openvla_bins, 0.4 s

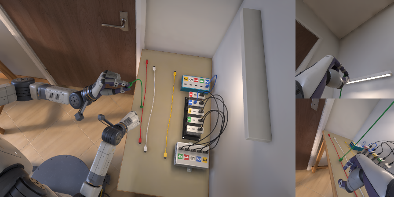R -90 110 1198, 3 14 99, 71 -70 8, 19, tips 15 23 124, 15 71 125, 6 43 74, -10 40 66, -21 39 59. L -77 -44 806, 100 6 -6, 1 66 75, 0, tips 15 -37 124, 16 -56 126, 7 -45 62, -10 -44 56, -22 -42 51. Base. Camera 2000, 4 -40 -91

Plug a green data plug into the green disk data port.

122 103 135 98 166 78 42 128 129 128 128 127 128 128 128 128 128 128 128 128 128 128 128 128 128 128 128 128 0 128 128 128 128 128 128 128 128 128 128 128 128 128 128 128 128 128 128
